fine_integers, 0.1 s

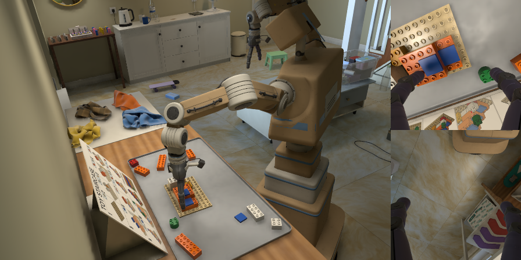R 348 -213 272, 0 0 -100, 0 100 0, 126, tips 0 -74 146, 0 74 147. L 197 682 85, 0 -1 -100, -61 79 -1, 95, tips 0 58 146, 0 -54 146. Base. Camera -360 1306 814, 53 -69 -50, -82 -57 -8
34830,-21297,27197,-3,-31403,-9,12610,0,-7441,14611,0,7366,14673,19655,68185,8547,10102,-29729,101,9501,0,5752,14641,0,-5409,14650,0,0,0

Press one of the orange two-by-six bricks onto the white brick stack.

34848,-21309,27188,-5,-31414,-18,12610,0,-7436,14613,0,7360,14675,16586,71819,8554,6227,-30802,35,7838,0,5106,14637,0,-4156,14647,18,-12,-4
